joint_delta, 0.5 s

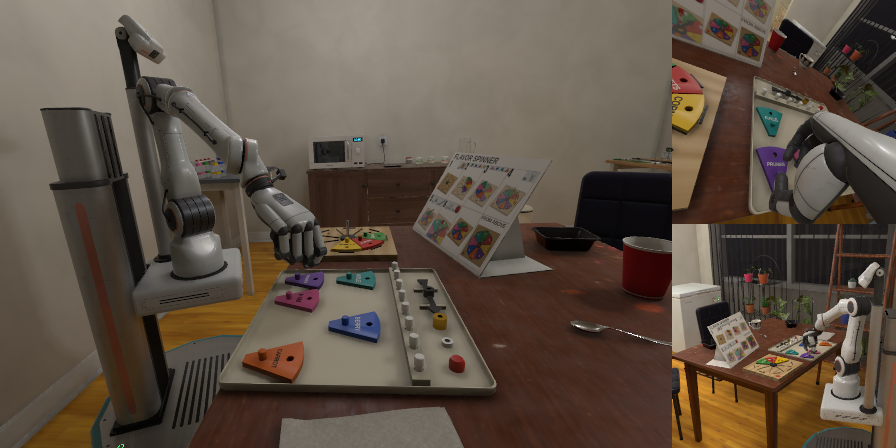R joints 57 -18 138 2 28 -19, 324 -341 42, 0 1 -100, 62 -78 -1, 11, tips 24 43 155, 25 90 157, 9 61 105, -14 57 94, -30 55 85. Torso joints 286. Base. Camera 214 -1046 336, 27 93 -26, 96 -29 -4

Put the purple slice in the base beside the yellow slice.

R529512502592493369499t500500500i500500500m500500500r500500500l500500500
